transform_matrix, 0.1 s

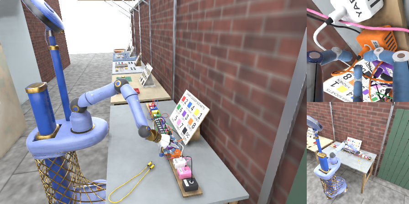R 654 -301 921, 79 6 -62, -33 88 -34, 25, tips 0 -21 132, 18 10 132, -17 10 132. Base. Camera 344 -1199 1618, 17 91 -38, 98 -19 -2
matrix: -0.521 -0.335 0.785 0.654 -0.471 0.880 0.063 -0.301 -0.712 -0.337 -0.616 0.921; gripper: 0.025; thumb: 0.000 -0.021 0.132; index: 0.018 0.010 0.132; middle: -0.017 0.010 0.132
base: 0.000 0.000 0.000

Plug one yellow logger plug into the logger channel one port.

matrix: -0.517 -0.342 0.785 0.646 -0.481 0.874 0.065 -0.302 -0.708 -0.344 -0.616 0.935; index: 0.018 0.011 0.132; middle: -0.017 0.011 0.132
